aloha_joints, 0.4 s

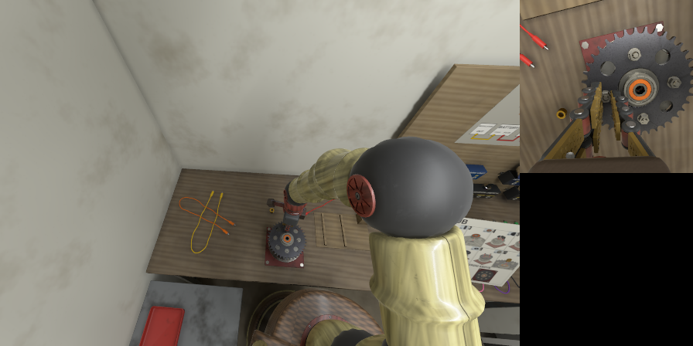R joints -32 4 40 112 0 24 116, 377 218 137, -1 0 -100, -99 -10 1, 11. Torso joints 295. Base. Camera 43 220 975, 53 20 -82, 35 -94 0
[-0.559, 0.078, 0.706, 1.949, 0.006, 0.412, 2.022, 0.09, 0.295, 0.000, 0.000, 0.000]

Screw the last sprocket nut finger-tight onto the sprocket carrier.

[-0.559, 0.078, 0.703, 1.948, 0.001, 0.417, 2.874, 0.20, 0.296, 0.000, 0.000, 0.000]
